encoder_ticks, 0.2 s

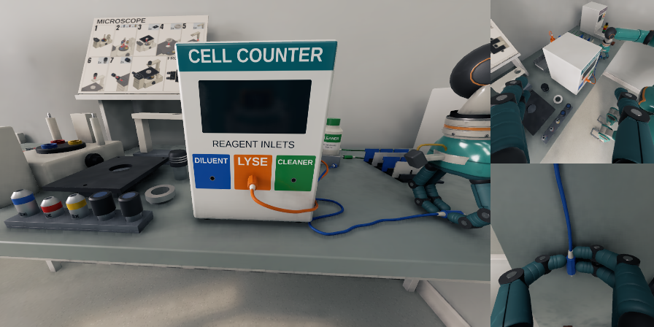R joints 56 67 -31 106 67 -100 39, 477 -337 2, 1 -10 -99, 100 6 0, 10, tips 0 -16 130, 12 9 131, -12 12 131. L joints 15 94 57 119 -51 75 -97, 382 260 414, 46 -67 -58, -82 -57 0, 126, tips 0 75 145, 12 -74 147, -12 -74 147. Torso joints 409. Base. Camera 192 4 199, 94 5 -33, 5 -100 0
2685,2807,1690,3256,2812,915,2495,10,0,-16,130,12,9,131,-12,12,131,2217,3117,2700,3406,1465,2899,943,126,0,75,145,12,-74,147,-12,-74,147,409,0,0,2048

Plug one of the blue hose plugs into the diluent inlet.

2696,2816,1701,3265,2827,897,2500,0,0,7,113,12,-7,119,-12,-8,119,2217,3117,2700,3406,1465,2899,943,126,0,75,145,12,-74,147,-12,-74,147,409,0,0,2048
